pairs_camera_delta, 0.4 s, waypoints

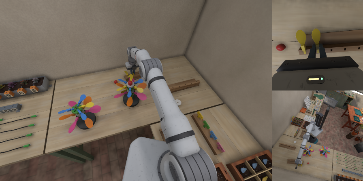R -30 -155 1050, -2 57 82, 92 -31 23, 12. Base. Head 11 53. Camera 801, 0 -60 -80

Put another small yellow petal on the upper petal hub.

position x=+0 y=-3 z=-4 rotation rx=-0.1 ry=+0.0 rz=+0.0 grip=-4 | base forward=+0 left=+0 turn_left=+0.0
